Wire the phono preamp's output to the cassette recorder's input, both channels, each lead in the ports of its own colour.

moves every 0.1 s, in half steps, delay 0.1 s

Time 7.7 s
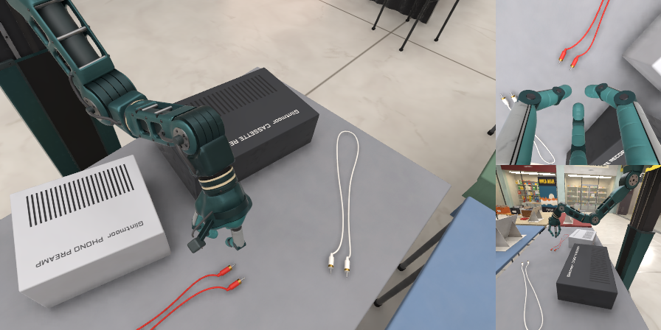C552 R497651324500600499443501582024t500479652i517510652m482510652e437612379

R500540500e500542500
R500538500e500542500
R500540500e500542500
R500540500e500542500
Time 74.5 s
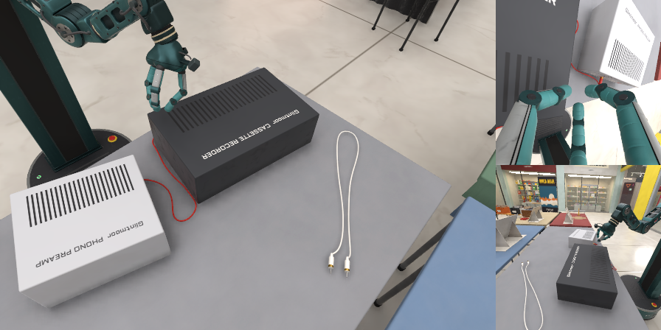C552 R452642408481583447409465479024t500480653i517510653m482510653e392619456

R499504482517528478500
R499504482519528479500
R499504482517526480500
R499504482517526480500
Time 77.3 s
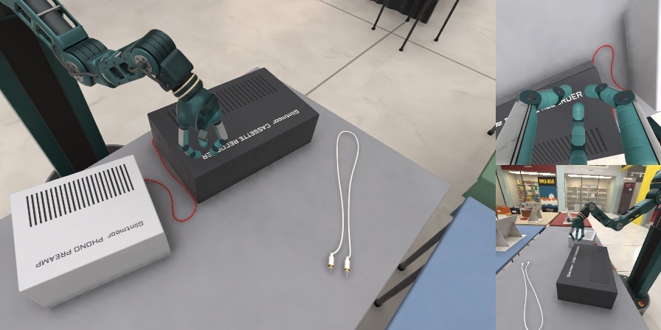C552 R485645373507599492405509529024t500480653i517510653m482510653e415619415

B573501511
B573501511
B572501510
B570501510
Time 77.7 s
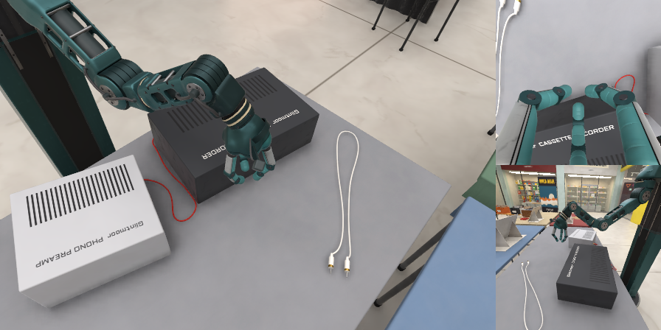C552 R511645357507599492404509526024t500480653i517510653m482510653e440619396

B567501510
B564500509
B560500508
B555500509
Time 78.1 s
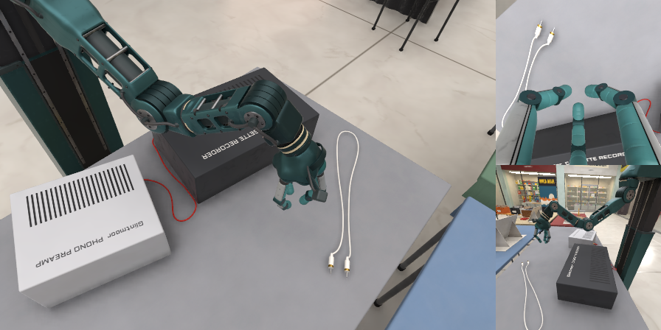C552 R535645342507599493403509523024t500480653i517510653m482510653e463619379

B548500509
B541500507
B534500506
B527500504
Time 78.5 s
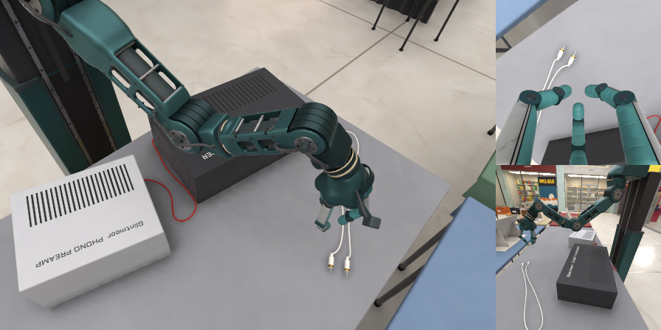C552 R554646331507599493403509521024t500480653i517510653m482510653e480619367

B518500503
B510500502
hold
hold
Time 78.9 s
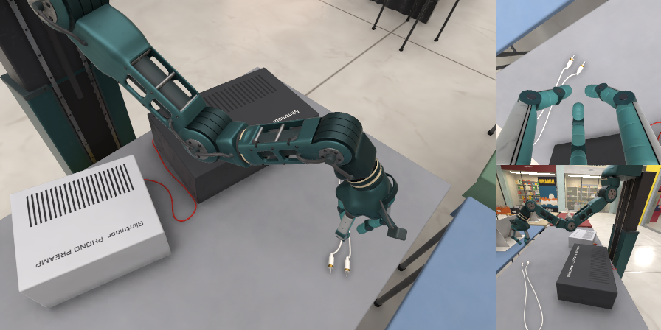C552 R561646327507599493402509520024t500480653i517510653m482510653e487619363

hold
hold
hold
R502502499
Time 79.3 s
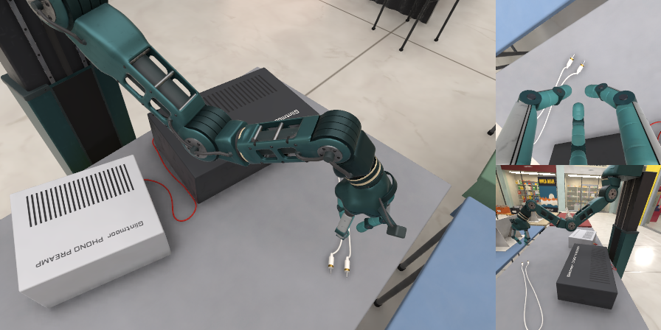C552 R561645328508599493402509520024t500480653i517510653m482510653e487619363

R500508500e500508500
R498522501e500524500
R498540501e500540500
R500552500e498548501
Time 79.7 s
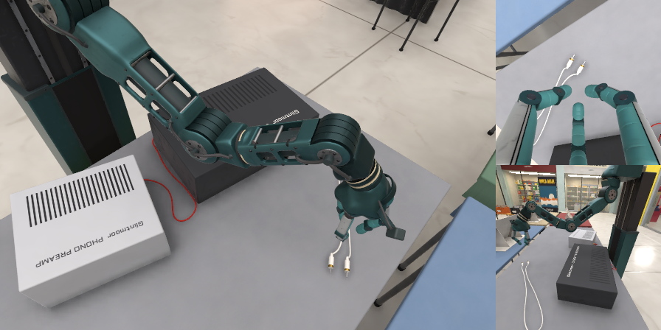C552 R561647328508599493402509520024t500480653i517510653m482510653e487622363

R502556499e497548502
R502548499e498544501
R500542500e500542500
R498538501e500542500
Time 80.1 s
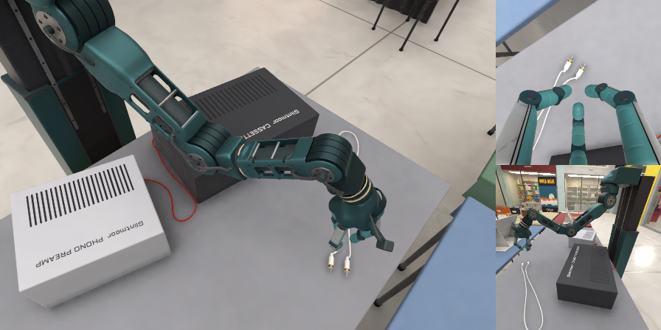C552 R561659328508599493402509520024t500480653i517510653m482510653e487631363

R498538501e500540500
R500528500e503534498
Re503520498
hold
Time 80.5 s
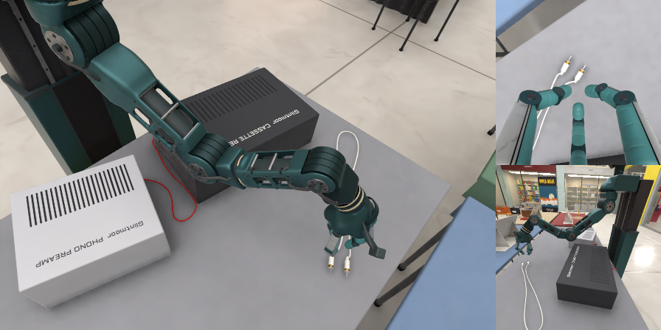C552 R561666328508599493402509520024t500480653i517510653m482510653e487640363

R500498500
hold
hold
R506518488506500508500
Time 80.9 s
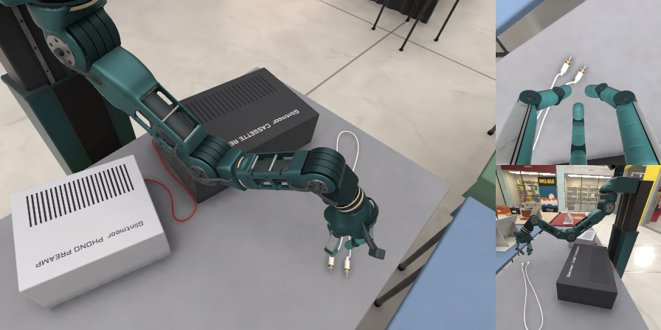C552 R561666328508599493402509520024t500480653i517510653m482510653e487640363

R510534480512502513500
R508540484511506512500
R504538495506506505500
R500524500
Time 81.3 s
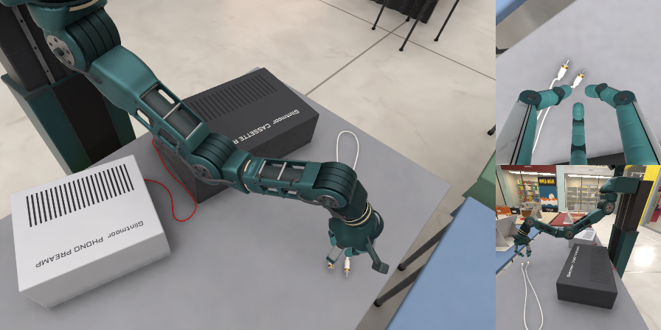C552 R562672325500600499403501522024t500480653i517510653m482510653e490635360

R498508501500502500500
hold
hold
R498518501500498500500
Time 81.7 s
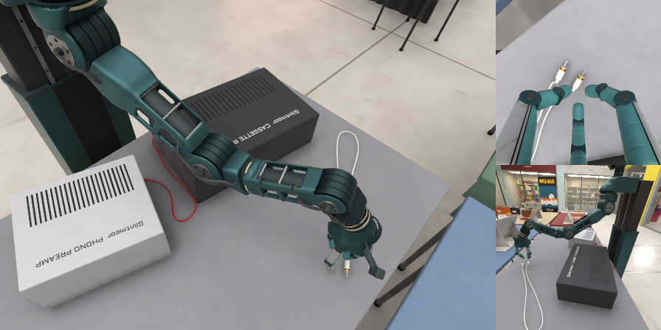C552 R562675326500600500403500524024t500480653i517510653m482510653e489636360

R496536501499496498500
R494544502499496498500
R496542501
R497534500500498500500
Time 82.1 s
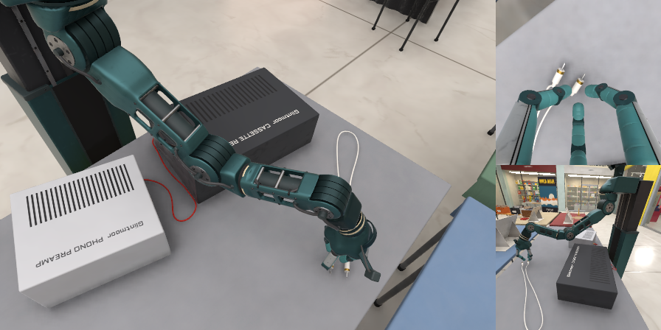C552 R561681326500600500403500522024t500480653i517510653m482510653e488638361

R497524500
R500518500
R500514500
hold
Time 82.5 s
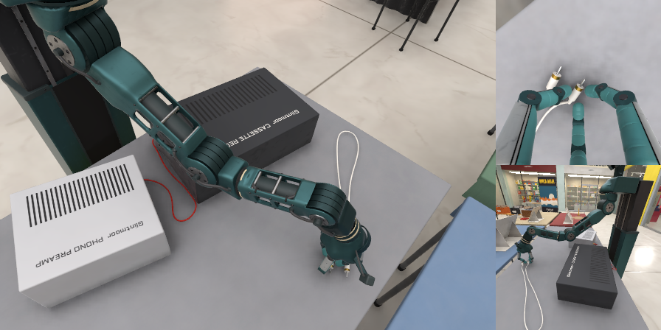C552 R561687326500600500402500521024t500480653i517510653m482510653e487640361

R500502500
Rt500503500i497499500m502499500
Rt500506500i496497500m504497500
hold
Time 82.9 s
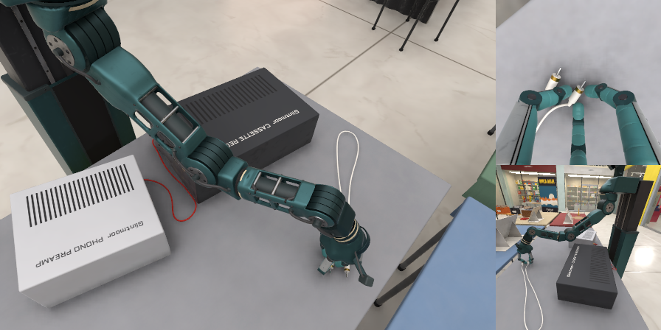C552 R561688326500600500402500521022t500481653i516509653m483510653e487640361

R500502500t500506500i495497500m505497500
Rt500507497i492495496m508496496
R500506500t500519489i476486484m523487484
Rt500530479i465480469m535480470
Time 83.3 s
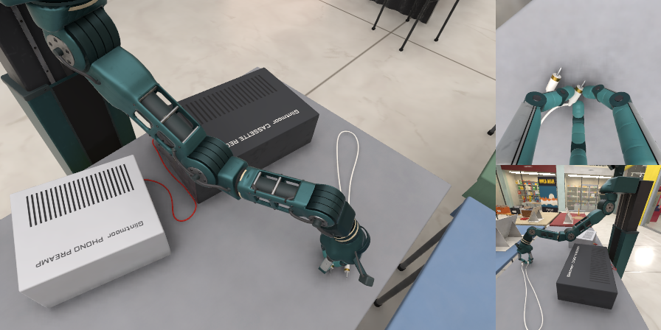C552 R561688326500600500402500521014t500484653i513507652m487508652e487640361

Rt500533476i465480466m534480467
R500504500i468482469m532482470
R500500500
R500496500m530483471
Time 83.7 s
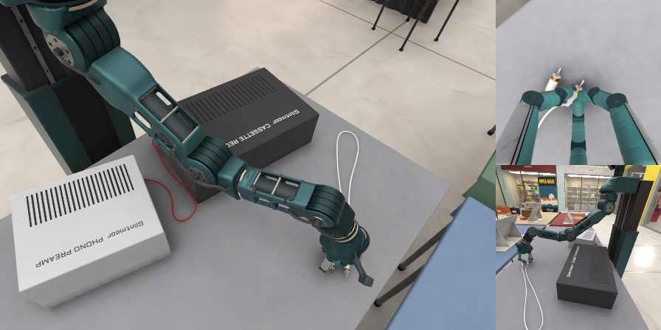C552 R561688326500600500402500521005t500483652i507504649m493504649e486640361

R500488500
R500478500
R500466500
R500454500
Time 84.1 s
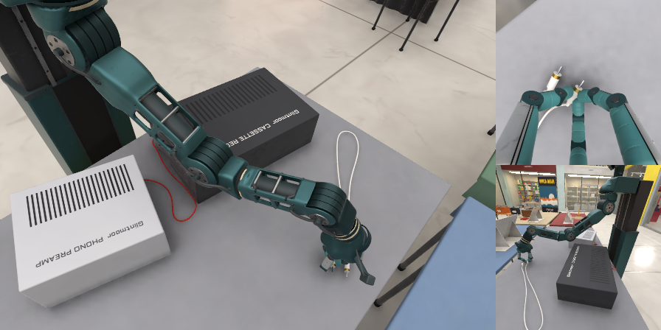C552 R561685326500600500402500521005t500483652i506504649m493504649e487640361

R500438500
R500430500
R502452499
R500482500
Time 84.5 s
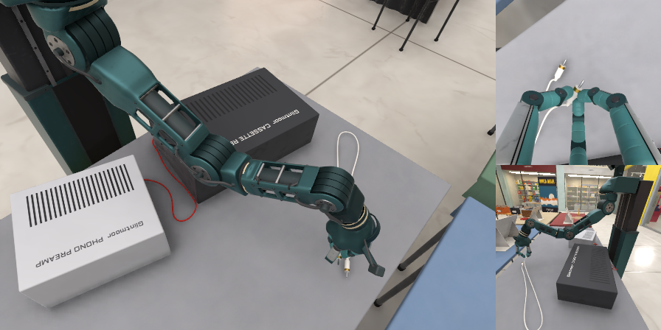C552 R561672326501600499402501521005t500483652i506504649m493504649e489637360

hold
hold
hold
R472486476500494500500
R445472451500488500500
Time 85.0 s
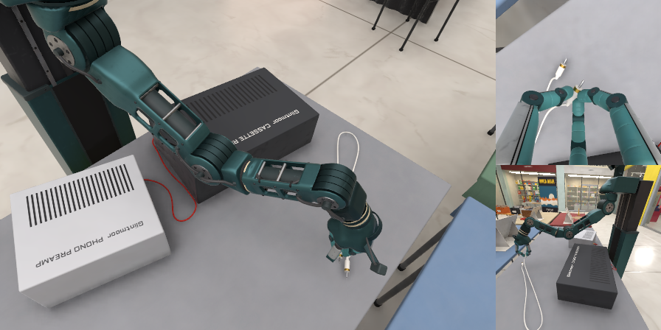C552 R561671326500600500402500521005t500483652i506504649m493504649e489636360

R429466438499484498500
R429468440499484498500
R429468443500484500500
R431466446500484500500
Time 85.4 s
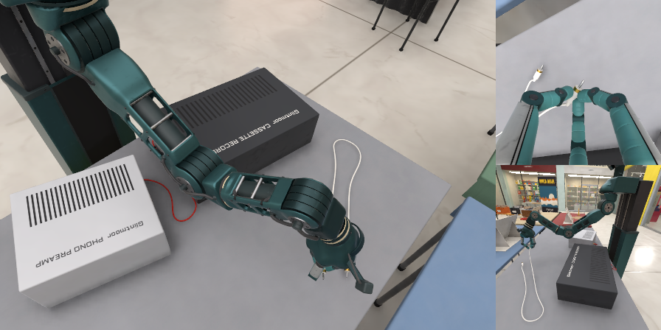C552 R546664313502600499401502510005t500483652i506504649m493504649e483638352

R430466445499484498500
R428466446499484498500
R428466446499486498500
R432468451499486498500
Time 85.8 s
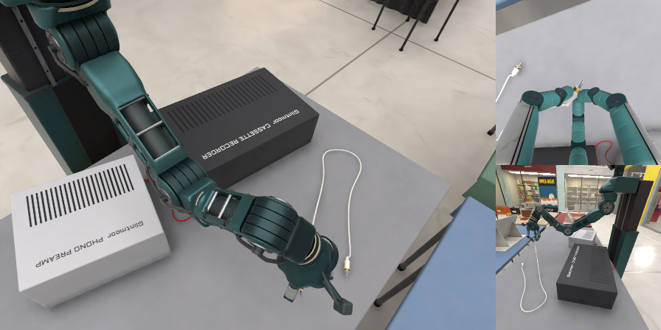C552 R531657301503600498400503498005t500483652i506504649m493504649e475637343

R458482469
R485494489
R500500500498500501500
hold
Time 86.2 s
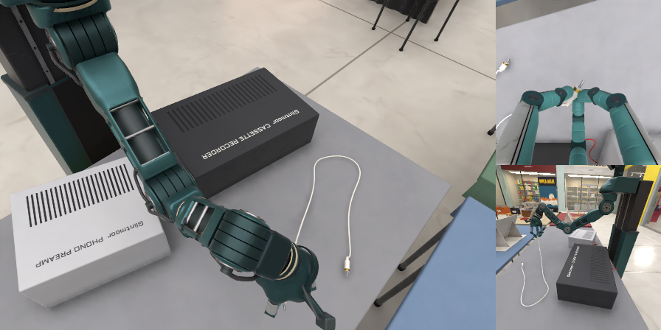C552 R523654296504600498400504493005t500483652i506504649m493504649e471636338

hold
hold
hold
B497500500
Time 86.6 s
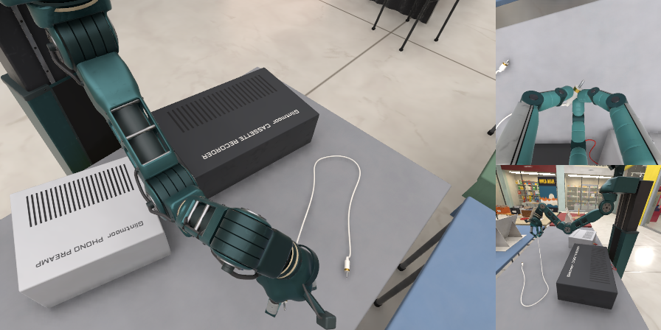C552 R524654296504600497400503493005t500483652i506504649m493504649e471636338

B490500500
B482500500
B475500500
B468500500
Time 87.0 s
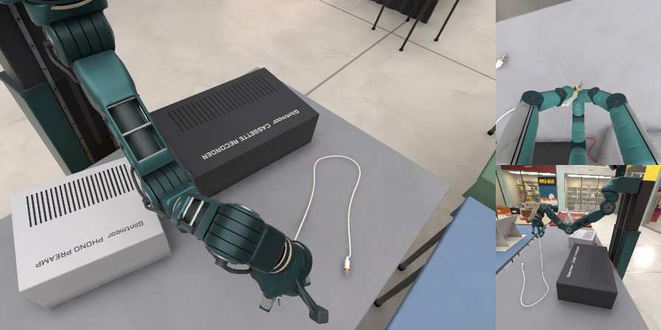C552 R519654300503600497400503493005t500483652i506504649m493504649e466636342

B461500500
B454500500
B448500499
B443500499
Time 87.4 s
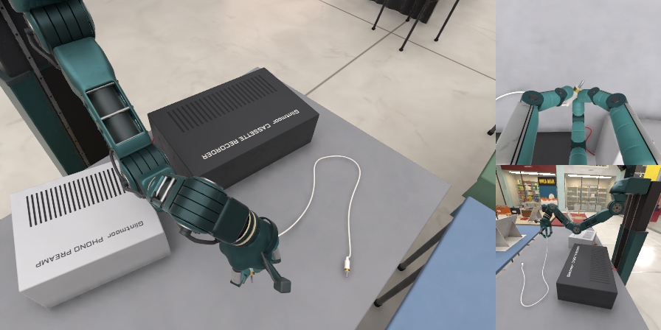C552 R507654310503600497400503493005t500483652i506504649m493504649e456636351

B439500500
B434500500
B431500500
B428500500
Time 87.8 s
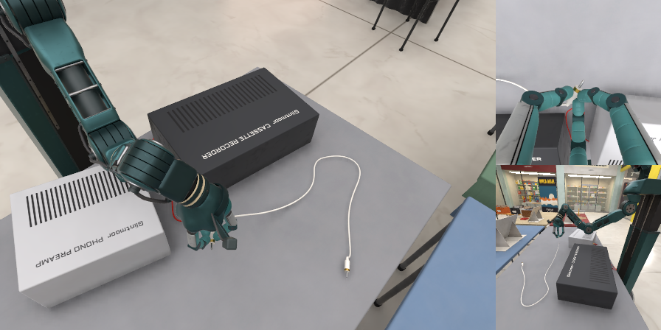C552 R485654326504600497400503493005t500483652i506504649m493504649e435636367

B427500500
B427500500
B427500499
B427500499
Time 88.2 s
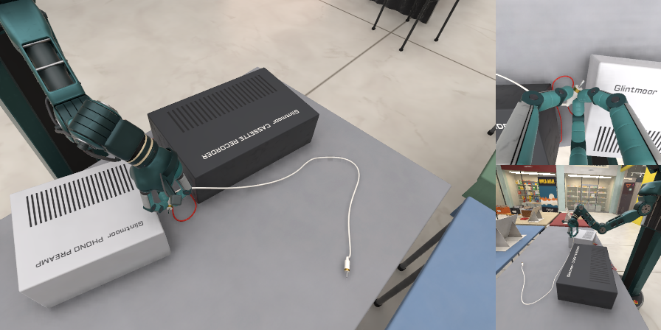C552 R458654348504600497400503493005t500483652i506504649m493504649e405636391

B429500500
B431500500
B436500500
B439500500
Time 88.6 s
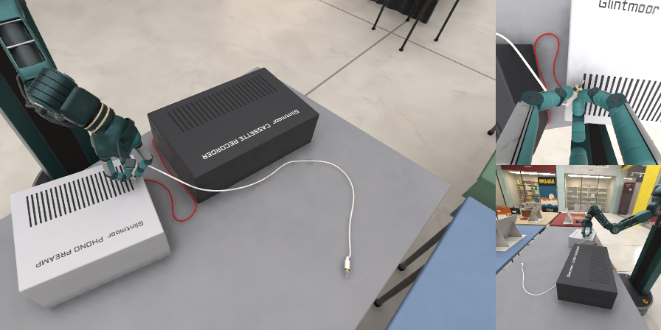C552 R437654365504600497400504493004t500483652i506504649m494504649e388636405

B444500500
B449500500
B455500500
B462500500
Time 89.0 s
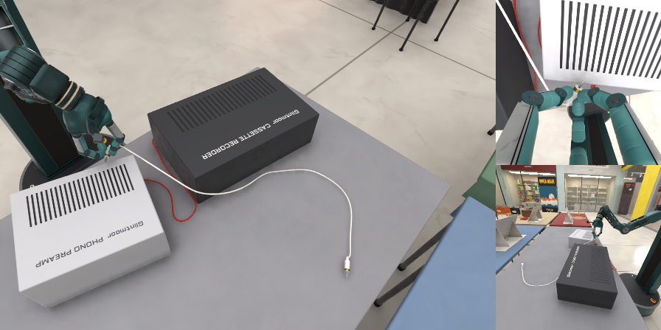C552 R419654379504600497400504493004t500483652i506504649m494504649e369636420

B469500500
B476500500
B483500500
B491500500
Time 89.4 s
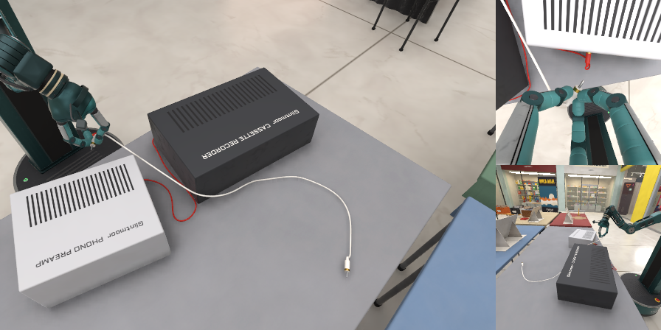C552 R410654387504600497400504493004t500483652i506504649m494504649e358636429

hold
hold
hold
hold
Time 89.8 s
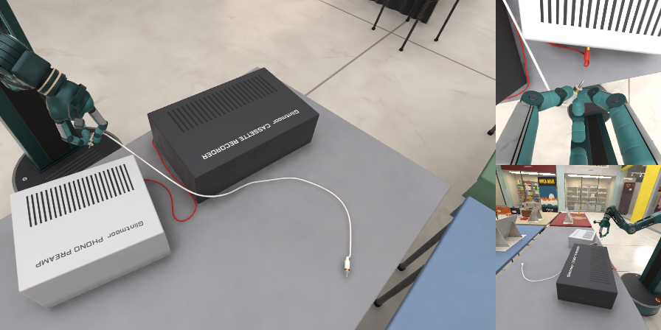C552 R409654388504600497400503493004t500483652i506504649m494504649e356636430

hold
hold
hold
R511524514501484502500
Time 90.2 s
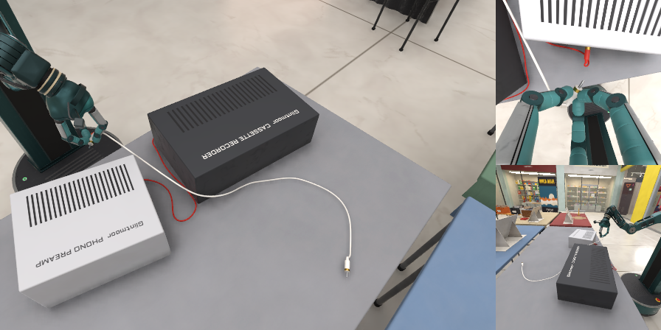C552 R409654388504600497400503493004t500483652i506504649m494504649e356636430

R521546529500470503500
R526556538500462503500
R524556537500462503500
R523556535502462503500
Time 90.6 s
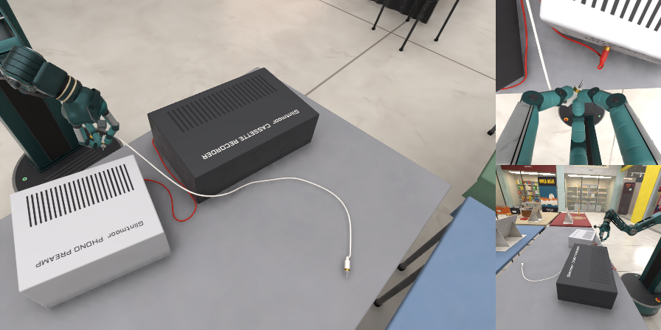C552 R413663394502600497404502472004t500483652i506504649m494504649e357638433

R521560532502464503500
R519570529501464502500
R515578524501466502500
R508572514503476500500
